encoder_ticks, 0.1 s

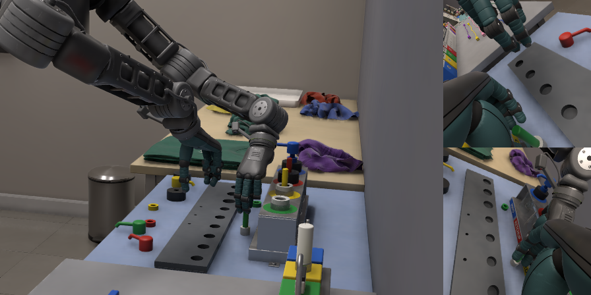R joints 72 58 -107 118 56 -31 13, 416 -129 143, 0 -1 -100, 51 86 0, 62, tips 15 8 125, 24 86 125, 6 86 125, -10 40 66. L joints 44 11 -61 64 76 -64 -64, 513 -37 71, 1 0 -100, 14 99 0, 26, tips 15 -27 124, 24 -67 126, 6 -67 125, -10 -40 66. Torso joints 460. Base. Camera 712 -1510 559, -17 96 -23, 98 19 4
2871,2709,831,3395,2686,1695,2198,62,15,8,125,24,86,125,6,86,125,-10,40,66,2546,2178,1357,2776,2909,1325,1315,26,15,-27,124,24,-67,126,6,-67,125,-10,-40,66,460,0,0,2048

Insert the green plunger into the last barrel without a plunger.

2865,2710,836,3401,2671,1689,2215,56,15,14,125,24,79,125,6,80,125,-10,41,65,2546,2180,1358,2778,2909,1325,1315,23,15,-29,124,24,-64,126,6,-65,125,-10,-41,65,460,0,0,2048
